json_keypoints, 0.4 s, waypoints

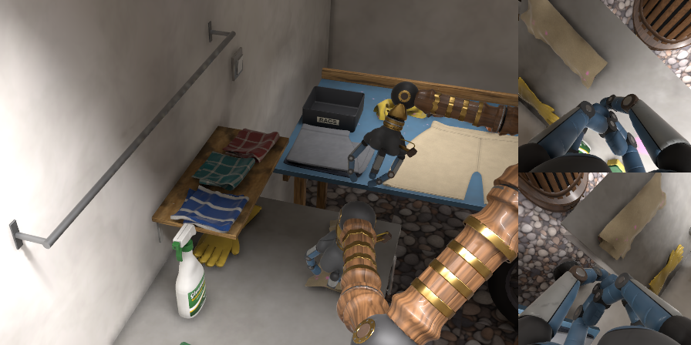R 473 -377 1023, 21 42 -88, 97 -2 23, 31, tips 0 -4 174, -25 0 112, 0 47 179, 17 0 145. L 480 53 1031, 18 -27 -94, -98 5 -20, 29, tips 0 2 173, -26 0 110, 0 -47 179, 17 0 141. Base. Camera 279 1205 2206, 26 -76 -59, -95 -32 -1
{"right": {"points": [447.3, -427.3, 1128.5, 447.8, -376.2, 1017.0, 497.7, -377.1, 1028.6], "thumb": [0.0, -3.9, 174.0], "index": [-25.0, 0.0, 111.9], "middle": [-0.3, 46.9, 178.6], "ring": [17.5, 0.2, 144.6]}, "left": {"points": [458.4, 85.8, 1144.2, 456.1, 54.4, 1025.9, 504.1, 51.8, 1035.8], "thumb": [0.0, 1.7, 173.1], "index": [-25.9, 0.1, 109.9], "middle": [-0.1, -47.0, 179.0], "ring": [16.8, 0.2, 141.0]}, "base": [0.0, 0.0, 0.000]}

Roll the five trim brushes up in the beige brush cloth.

{"right": {"points": [373.3, -496.1, 1094.3, 385.8, -426.6, 994.1, 433.5, -429.4, 1010.8], "thumb": [0.0, -3.7, 173.8], "index": [-25.9, 0.0, 114.0], "middle": [-0.3, 46.2, 178.7], "ring": [25.4, 0.2, 134.0]}, "left": {"points": [379.4, 122.4, 1146.8, 395.2, 91.1, 1029.5, 441.1, 88.8, 1046.6], "thumb": [0.0, 1.9, 173.4], "index": [-26.3, 0.0, 113.4], "middle": [-0.1, -47.2, 179.2], "ring": [24.1, 0.2, 130.4]}}
